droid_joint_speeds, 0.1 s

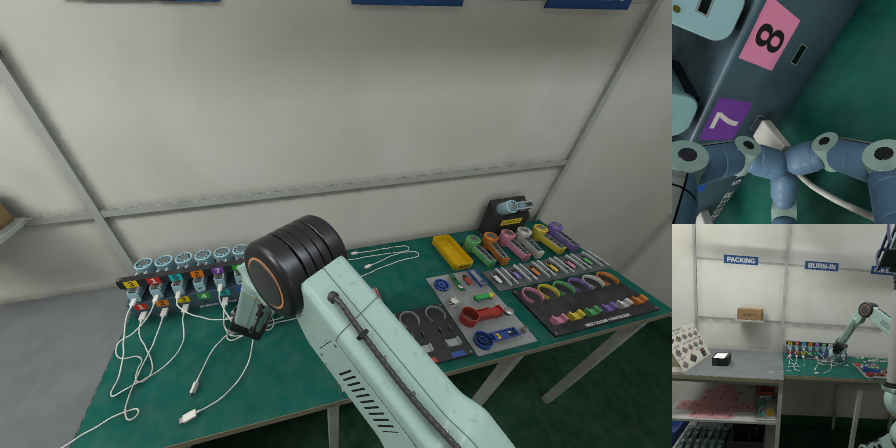R joints -20 48 99 -121 32 -33, 634 128 29, 72 -19 -67, -65 15 -74, 0, tips 0 -6 130, 8 5 132, -8 5 132. Torso joints 266. Base. Camera 49 169 731, 71 -38 -59, -47 -88 0

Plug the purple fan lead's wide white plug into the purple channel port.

[0.03, 0.02, -0.06, 0.02, -0.03, -0.05, 1.00, 0.000, 0.019, -0.015, -0.024, -0.016, -0.024, 0.022, -0.015, -0.024, 0.000, 0.000, 0.000, 0.00]
